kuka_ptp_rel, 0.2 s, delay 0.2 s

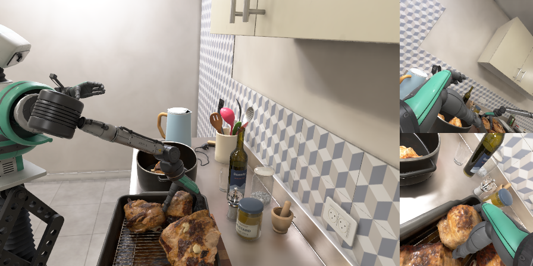R joints 54 117 -83 108 90 -37 19, 265 -586 104, -21 9 -97, 89 -39 -23, 96, tips 15 -10 124, 21 104 125, 4 103 125, -12 104 122, -28 102 103. L joints 55 69 -61 117 6 32 141, 400 57 388, -33 -94 -7, -84 33 -43, 96, tips 15 12 123, 21 -106 124, 4 -106 125, -13 -107 122, -28 -104 102. Torso joints 385. Camera -410 -1113 664, 78 53 -32, 57 -82 4

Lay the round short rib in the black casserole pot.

R: PTP_REL {A1 -0.03, A2 -0.05, A3 -0.05, A4 -0.03, A5 -0.05, A6 0.08, A7 0.04}
R: SET_index({index_x -1.1, index_y -0.8, index_z -0.5})
